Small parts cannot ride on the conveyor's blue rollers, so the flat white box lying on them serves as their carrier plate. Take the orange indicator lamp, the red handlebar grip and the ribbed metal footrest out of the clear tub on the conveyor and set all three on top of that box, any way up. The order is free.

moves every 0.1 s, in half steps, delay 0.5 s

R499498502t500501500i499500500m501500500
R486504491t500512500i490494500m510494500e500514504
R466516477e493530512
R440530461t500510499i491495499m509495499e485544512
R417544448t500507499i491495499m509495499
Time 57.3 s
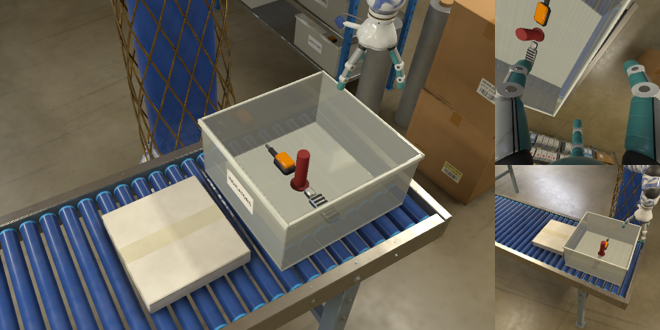C547 R572675495500600500585500553142t500418647i571541647m429541647e519609533

R403552438t500506500i490495500m510494500
R397560434t500505500i496497500m504497500
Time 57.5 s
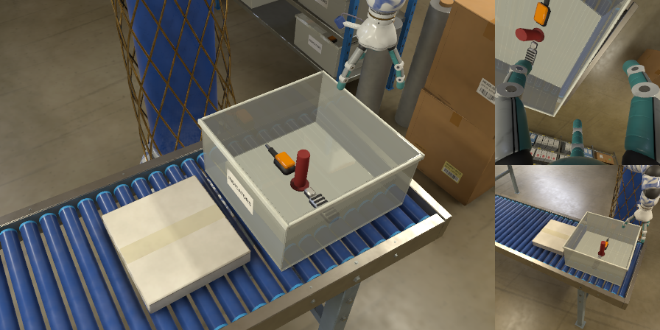C547 R572675495500600500585500553140t500422647i567539647m433539647e519610533

R397562432t500506500i496497500m504498500
R402570438t500499500
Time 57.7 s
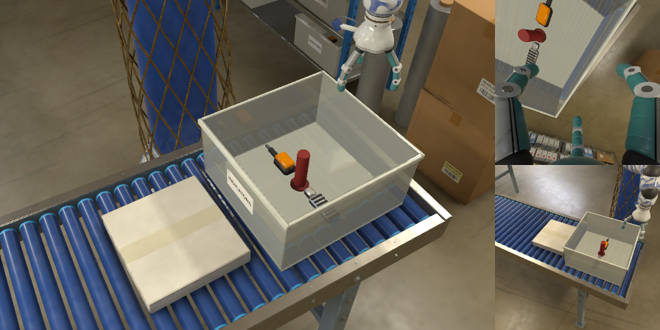C547 R568677492500600500585500553123t500430647i560535647m440535647e518613534

R409580441t500507501i484491499m517491499
R417588443t500503500i499500500m501499500
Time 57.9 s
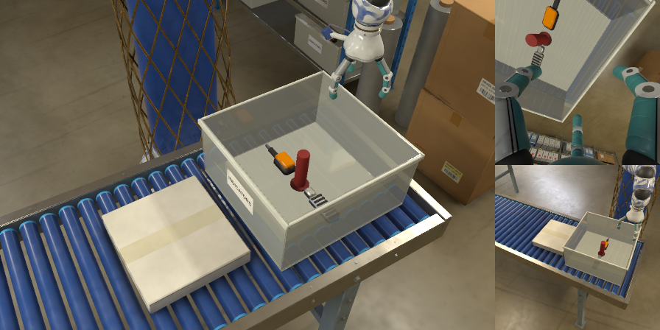C547 R561681487501600501585499553111t500435646i554532646m446531646e516617534

R437592457t500509500i492496500m508495500
R460588476t500500499i506504500m493504500e462544482
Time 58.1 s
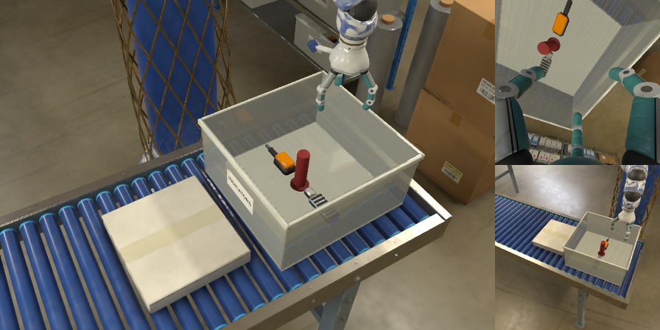C547 R552686481501600501585499552106t500438646i553530647m448530647e512621533

R479568492t500499500i505503500
R494538500
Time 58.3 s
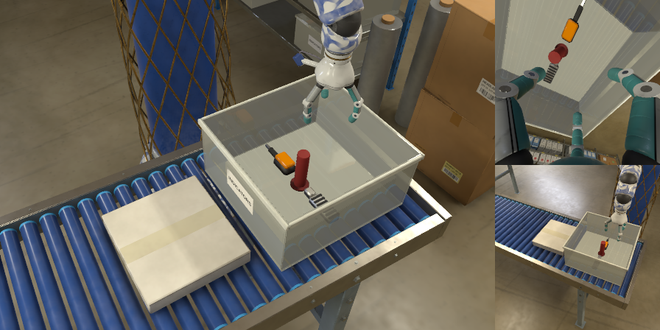C547 R545693476500600501585499553098t500438647i548527646m452528646e508626530

hold
R499502502
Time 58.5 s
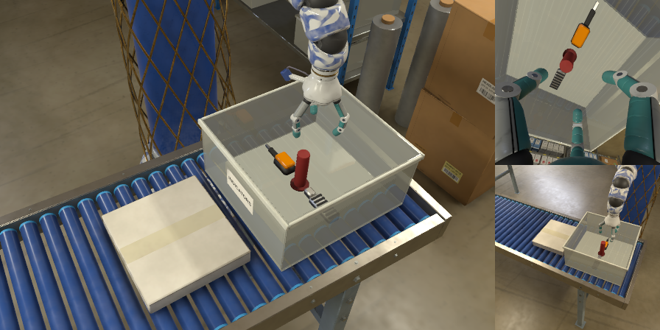C547 R539700471500600501585500553091t500443647i545526647m455526647e504631527

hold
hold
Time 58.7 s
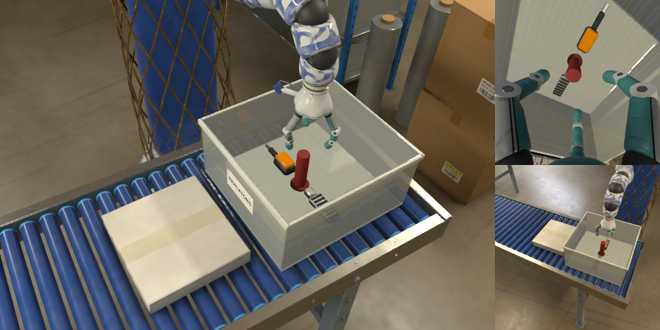C547 R536707470500600501585500553095t500443646i547528647m452527647e502634526

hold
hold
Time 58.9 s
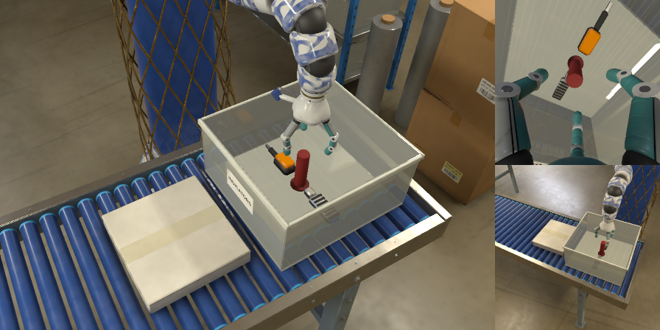C547 R536709470500600501585500553099t500442647i550529647m450529646e501635526

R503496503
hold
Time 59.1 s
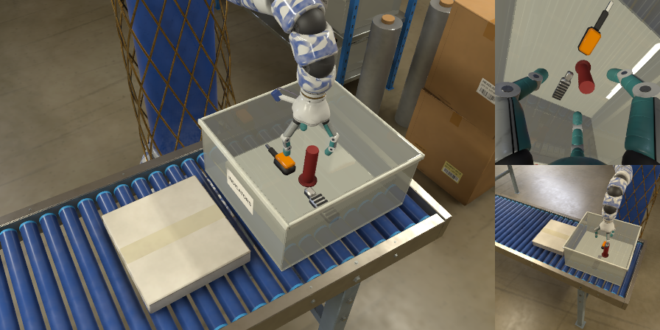C547 R536709470500600500585500553099t500442647i550529647m450529646e501635526

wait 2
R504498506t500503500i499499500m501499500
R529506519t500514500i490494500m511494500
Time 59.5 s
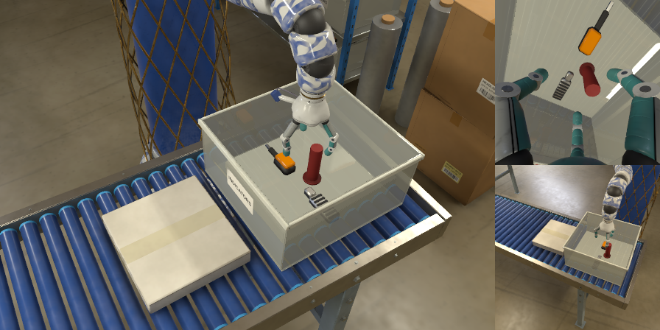C547 R536709470500600500585500552099t500442647i550529647m450529646e501635526

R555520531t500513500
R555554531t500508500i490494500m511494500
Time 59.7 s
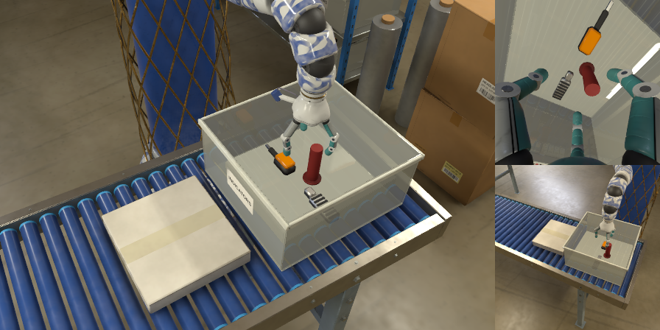C547 R536709470500600500585500553099t500442647i550529647m450529646e501635526

R535584521t500504500i496498500m504497500
R515590512t500504500i496498500m504497500
R504574508t500503499i496498499m504498499
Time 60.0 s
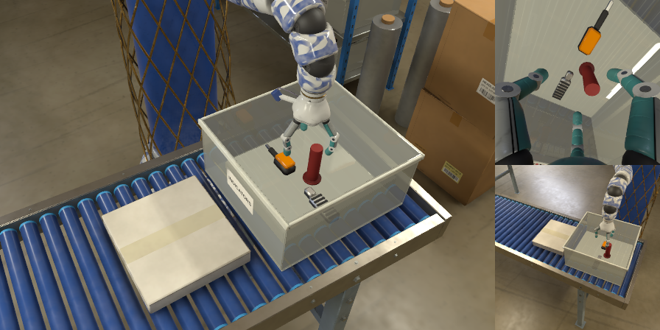C547 R537709470500600500585500552097t500444647i549529647m451528646e502635526

R500544504t500514496i481489495m519489495
Rt500505499i495497499m505497499
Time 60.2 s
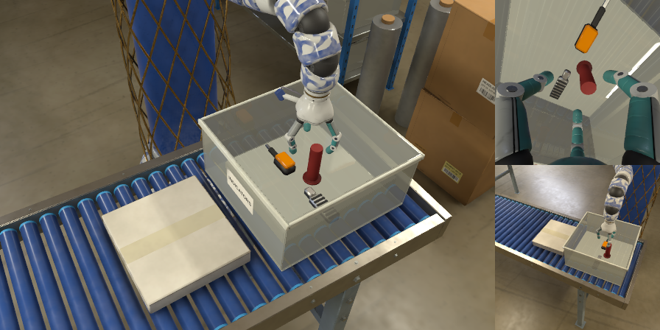C547 R541711473500600500585500552078t500454647i542524647m459524646e503635526

Rt500498501i502501501m497502501
hold
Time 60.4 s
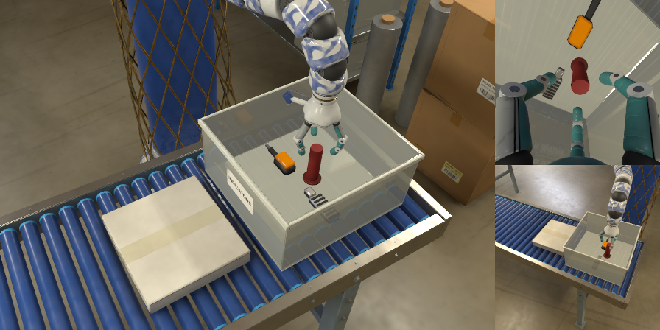C547 R544718474499600500585501553073t500456647i539523647m462522646e502638523

R501500503
hold
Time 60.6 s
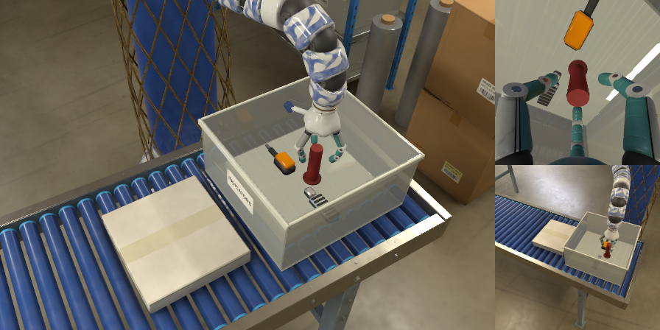C547 R545724474499600500585500553066t500459646i536521646m465520646e501640522

Rt500512500i490494500m510494500
Rt500512500m510494500
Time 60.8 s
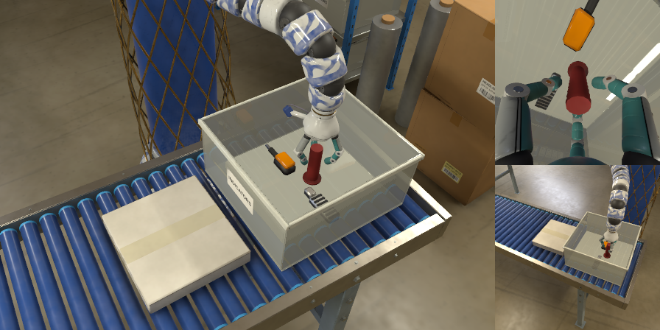C547 R544725474500600500585500552051t500465645i529517645m472516644e501641522

Rt500512500i490494500m510494500
Rt500512500i490494500m510494500
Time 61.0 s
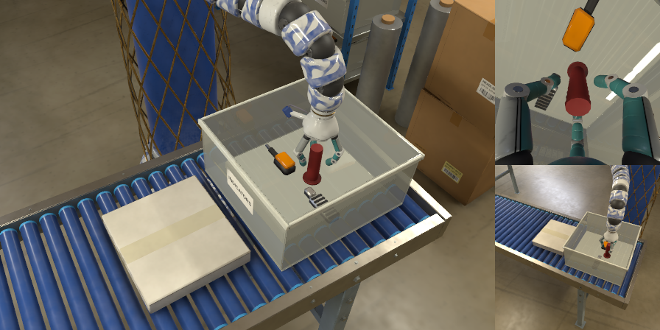C547 R544726475500600500585500552062t500460646i534520646m466520646e501641522

Rt500512500i490494500m510494500
Rt500501500i498499500m502499500
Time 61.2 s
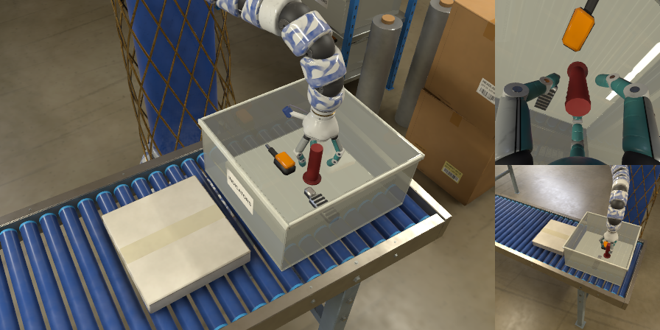C547 R544726474500600500585500552063t500460647i534520646m466520646e501641522

Rt500503498i495497497m504498498
Rt500507496i490494494m509495495
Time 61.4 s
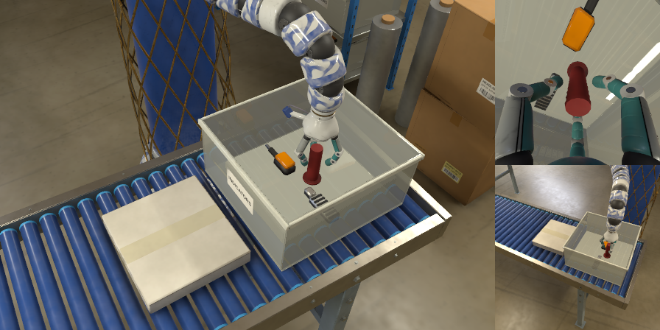C547 R544726474500600500585500552044t500470647i526515646m473515646e501641522

Rt500511495i487492493m512493494
hold
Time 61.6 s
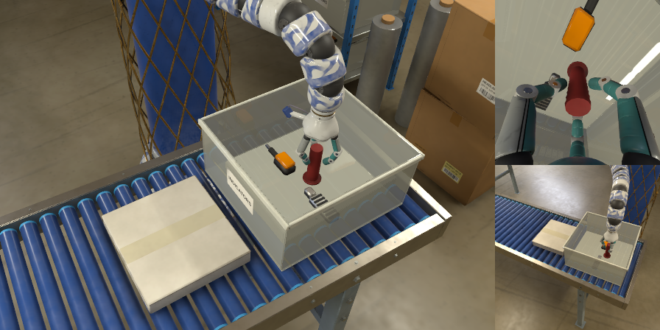C547 R544726474500600500585500552032t500477647i521512647m479512646e501641522

R501484503t500509496
R501460503t500507497i491494496m509495496
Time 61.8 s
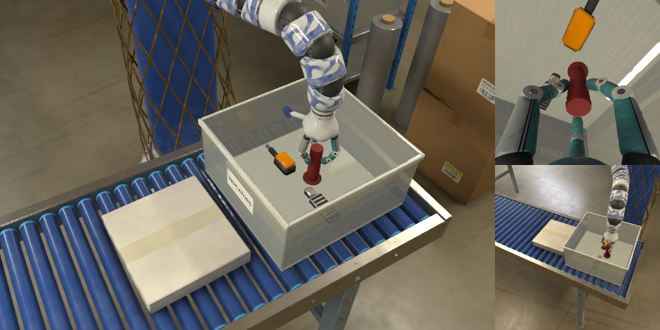C547 R544726475500600500585500553031t500477647i521512647m479512647e501641522

R499426502t500505498i493495497m507497497
R495392502
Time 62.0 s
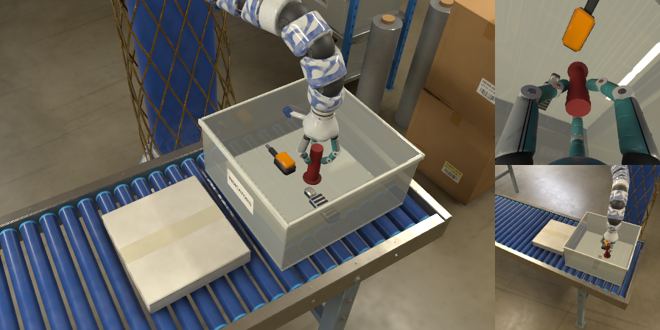C547 R544726474500600500585500553029t500478646i520512646m480511646e501641522

R488370498t500506497i492495496m508496496
R482360497t500508497i490494496m509495496
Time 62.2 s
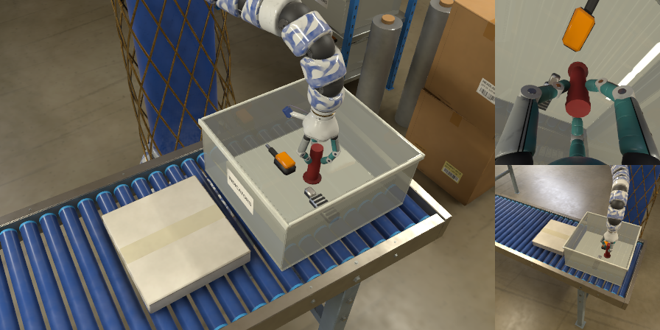C547 R544726474500600500585500552028t500479646i519511646m481511646e501641523

R466360489t500509496i489494495m510494495
R452364484e515424506
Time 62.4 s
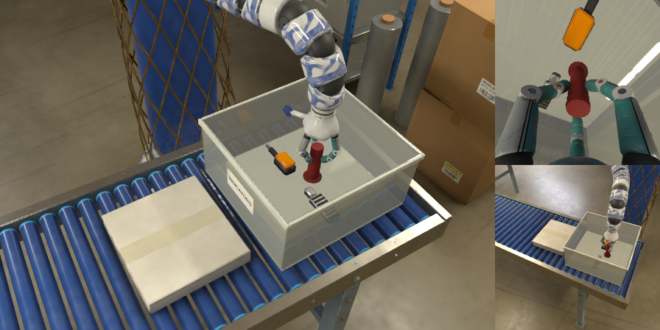C547 R545722474500600500585500553027t500479646i519511645m481511646e502639524

R436372476499500502500e508428501
R419388472498500499500t500508497i489493495
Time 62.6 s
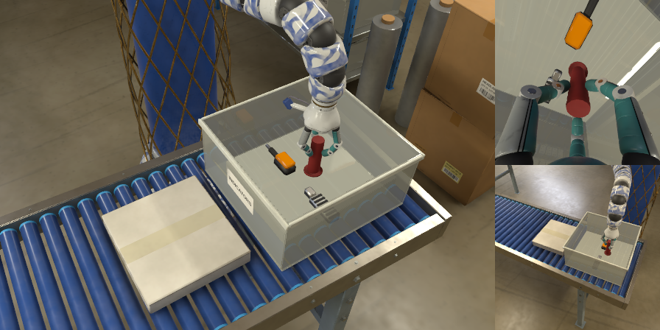C547 R544714474501600500585500553027t500479646i519511645m481511645e504635527

R404412466496500499500
R387426460494500498500e479450499
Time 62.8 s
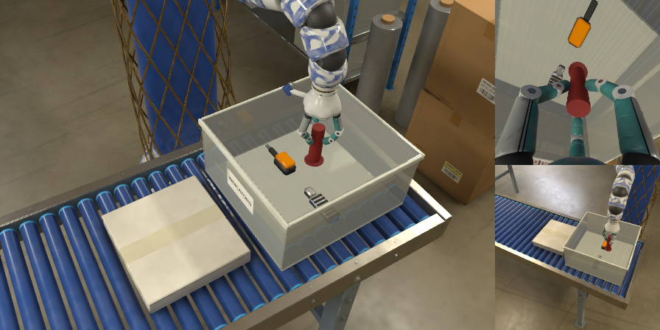C547 R542702474501600500585499553027t500479646i519511645m481511645e505630529

R376444456494500498500e471456491
R366462452e465470479
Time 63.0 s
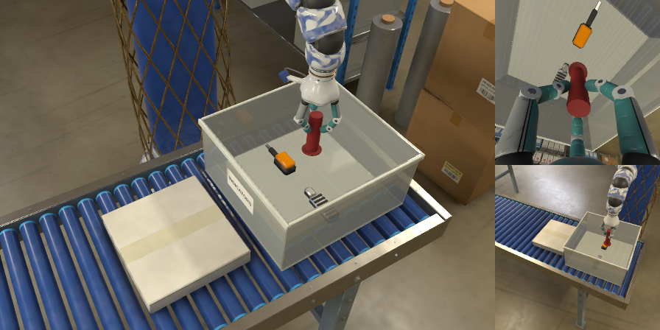C547 R538690472501600499585499553026t500480645i519511645m481511645e506624530

R362476451496500500500e458484465
R361484448
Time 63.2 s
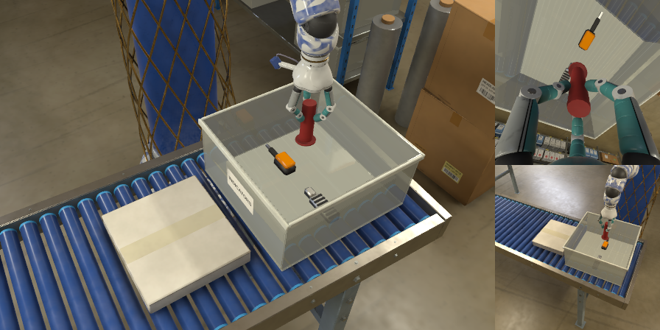C547 R532682469502600498585499553026t500480645i519511645m482511645e505620531

R361494448497500503500
R361494448t500507497i492495496m508495496
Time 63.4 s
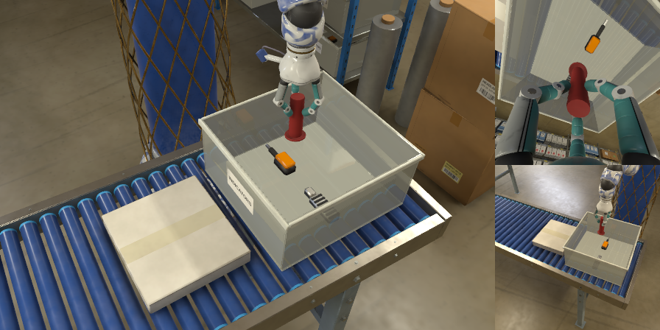C547 R523677466503600497585499553026t500480645i518510645m482510645e503616531

R361496448499500504500t500508497i490494496m509494496e439494439
R361496448t500506497i492495496m507496497e436492438
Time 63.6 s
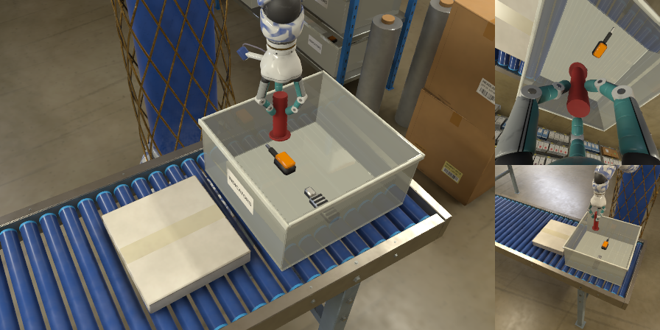C547 R512674462504600496585499553026t500480645i518510645m482510645e500614528

R363498449499500504500t500505498i494496497m506497498
R362502451m505497498e424500435
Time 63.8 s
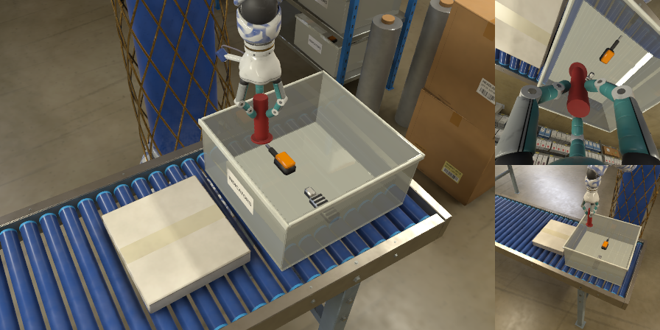C547 R501673457505600495585499553025t500480645i518510645m482510645e496614525

R364506452500500504500t500505498i495496498
R364514452503500503500
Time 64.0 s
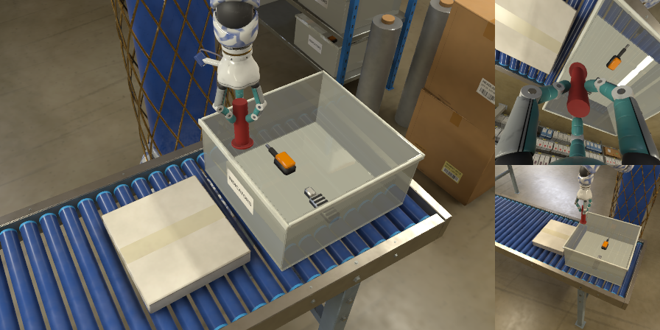C547 R490673453504600494585500553025t500480645i518510645m482510645e492615520

R368528453507500505500
R373544453509500503500e389522425
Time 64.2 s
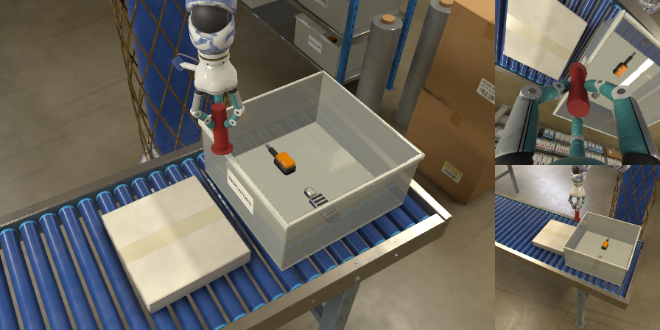C547 R478673448503600494585500553026t500480645i518510645m481510645e486614515

R384564457510500502500t500506498i492495496m507496497
R395584461t500507497i491494495m508495496
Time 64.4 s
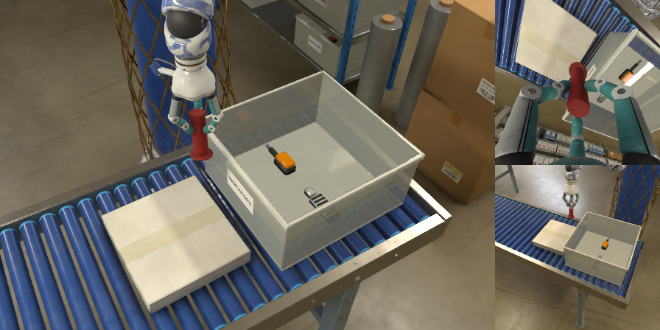C547 R467673444502600494585501553026t500479645i518510645m481510645e480614509

R413604470t500508497i490494495m510494496e407574468
R437620481e426584485
